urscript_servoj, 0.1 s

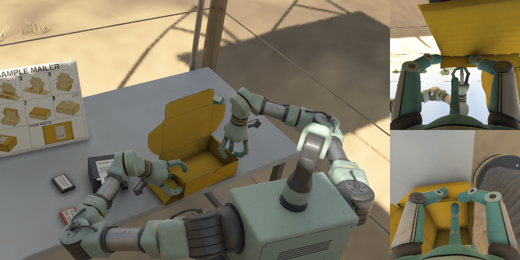R joints 82 26 -82 83 -135 115 39, 554 -135 74, 0 1 -100, -94 35 0, 26, tips 0 -24 147, 14 6 132, -21 12 146. L joints 44 47 -47 108 -103 68 61, 479 101 75, 15 -80 -57, 81 43 -39, 60, tips 0 39 146, 32 -19 147, -33 -19 147. Torso joints 309. Base. Camera -679 630 1291, 71 -35 -62, -35 -93 12
servoj([1.4388, 0.4528, -1.4270, 1.4472, -2.3605, 2.0067, 0.6755]) # right
rq_move(208) # right
set_thumb([0.000, -0.024, 0.147]) # right
set_index([0.014, 0.006, 0.132]) # right
set_middle([-0.021, 0.012, 0.146]) # right
servoj([0.7721, 0.8242, -0.8255, 1.8799, -1.7961, 1.1909, 1.0595]) # left
rq_move(147) # left
set_thumb([0.000, 0.039, 0.146]) # left
set_index([0.032, -0.019, 0.147]) # left
set_middle([-0.033, -0.019, 0.147]) # left
set_torso([0.309])
set_base([0.000, 0.000, 0.0000])

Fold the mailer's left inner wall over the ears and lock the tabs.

servoj([1.4413, 0.4466, -1.4305, 1.4326, -2.3575, 1.9998, 0.6712]) # right
rq_move(187) # right
set_thumb([0.000, -0.026, 0.147]) # right
set_index([0.026, 0.015, 0.149]) # right
set_middle([-0.023, 0.013, 0.146]) # right
servoj([0.7793, 0.8195, -0.8280, 1.8625, -1.7883, 1.1997, 1.0486]) # left
rq_move(148) # left
set_index([0.031, -0.019, 0.147]) # left
set_torso([0.307])
set_base([0.000, 0.000, 0.0005])
